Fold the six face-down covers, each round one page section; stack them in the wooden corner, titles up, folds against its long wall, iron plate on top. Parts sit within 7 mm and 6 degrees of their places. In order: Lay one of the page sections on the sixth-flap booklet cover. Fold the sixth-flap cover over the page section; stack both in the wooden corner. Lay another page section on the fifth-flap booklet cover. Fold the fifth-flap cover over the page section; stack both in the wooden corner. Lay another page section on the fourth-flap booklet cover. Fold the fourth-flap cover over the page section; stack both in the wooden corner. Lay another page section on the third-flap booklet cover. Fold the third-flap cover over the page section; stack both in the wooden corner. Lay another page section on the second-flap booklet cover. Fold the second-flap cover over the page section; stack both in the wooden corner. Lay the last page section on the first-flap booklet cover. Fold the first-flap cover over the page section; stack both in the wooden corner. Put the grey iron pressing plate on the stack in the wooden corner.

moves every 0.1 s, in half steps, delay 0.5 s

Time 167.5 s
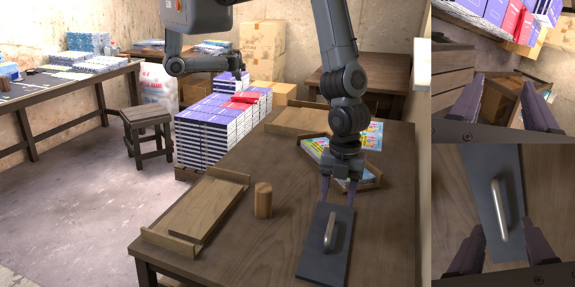C525 R572624425500600500591499459049e557488464 L533621734519561577515421559051e450586651

hold
R497512499
R495528498
R493546499500502500500
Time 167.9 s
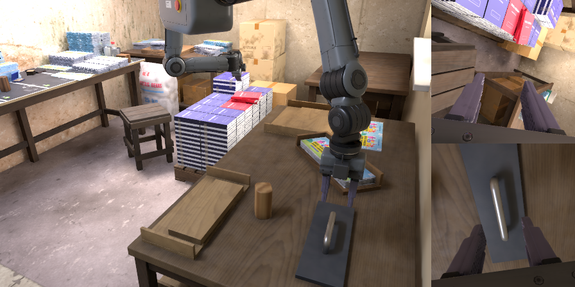C525 R571624425500600500591499459049e557488464 L533621733519561577515421559051e450586651

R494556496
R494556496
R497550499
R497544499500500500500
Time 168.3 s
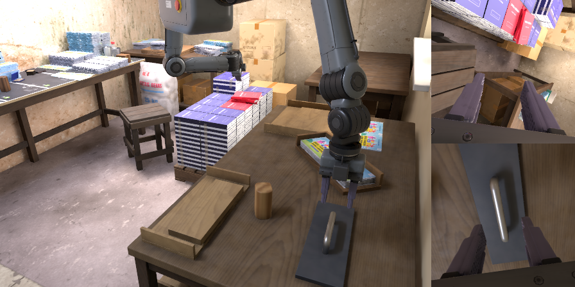C525 R571626425500600500591499459049e557489464 L533621733519561577515421559051e450586651

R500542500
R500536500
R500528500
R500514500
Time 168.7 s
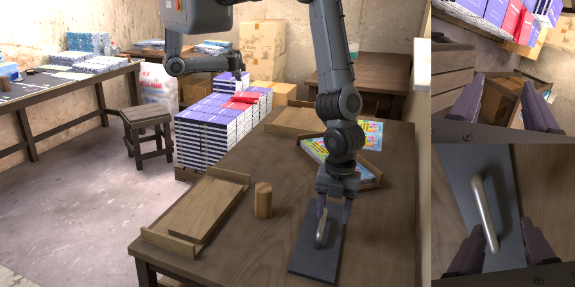C525 R570637424500600500591500458049e558500464 L533621733519561577515421559051e450586651

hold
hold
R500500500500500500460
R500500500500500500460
